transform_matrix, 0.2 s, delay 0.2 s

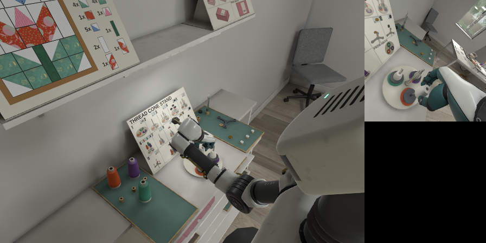R 477 -453 158, 1 0 -100, -12 -99 0, 24, tips 14 27 125, 24 66 125, 7 67 125, -10 43 56, -22 42 51. Base. Camera 42 238 941, 50 -62 -61, -78 -63 1
matrix: 0.993 -0.117 0.007 0.477 -0.117 -0.993 0.000 -0.453 0.007 -0.001 -1.000 0.158; gripper: 0.024; thumb: 0.014 0.027 0.125; index: 0.024 0.066 0.125; middle: 0.007 0.067 0.125; ring: -0.010 0.043 0.056; little: -0.022 0.042 0.051
base: 0.000 0.000 0.000

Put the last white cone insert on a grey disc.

matrix: 0.987 -0.160 -0.005 0.471 -0.160 -0.987 -0.004 -0.461 -0.005 0.004 -1.000 0.147; gripper: 0.009; thumb: 0.015 0.036 0.122; index: 0.023 0.062 0.124; middle: 0.007 0.062 0.123; ring: -0.011 0.043 0.056
